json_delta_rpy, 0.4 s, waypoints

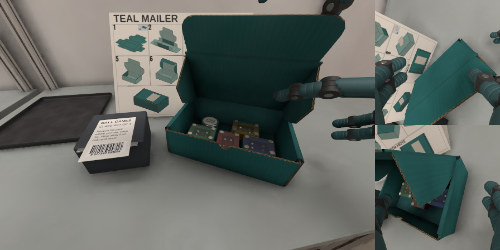R 442 -123 130, 59 50 -64, 24 -86 -45, 126, tips 0 -72 145, 12 71 147, -12 71 147. L 485 -47 275, 49 -8 -87, -72 -60 -35, 84, tips 0 51 145, 12 -50 147, -12 -50 147. Base. Head 16 37. Camera 192 24 257, 77 22 -60, 27 -96 0

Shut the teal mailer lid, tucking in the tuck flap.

{"right": {"position": {"x": 8.7, "y": -17.8, "z": -19.2}, "rotation": {"roll": 5.0, "pitch": -8.5, "yaw": 13.6}, "index": {"index_x": 0.0, "index_y": -0.1, "index_z": 0.1}, "middle": {"middle_x": 0.0, "middle_y": 0.2, "middle_z": 0.4}}, "left": {"position": {"x": -0.1, "y": 0.0, "z": 0.3}, "rotation": {"roll": 0.1, "pitch": 0.0, "yaw": 0.0}, "thumb": {"thumb_x": 0.0, "thumb_y": 0.3, "thumb_z": 0.0}, "index": {"index_x": 0.0, "index_y": -0.6, "index_z": -0.4}, "middle": {"middle_x": 0.0, "middle_y": 0.3, "middle_z": 0.0}}, "base": {"forward": 0.0, "left": -0.1, "turn_left": 0.0}, "head": {"pan": -0.1, "tilt": 0.0}}
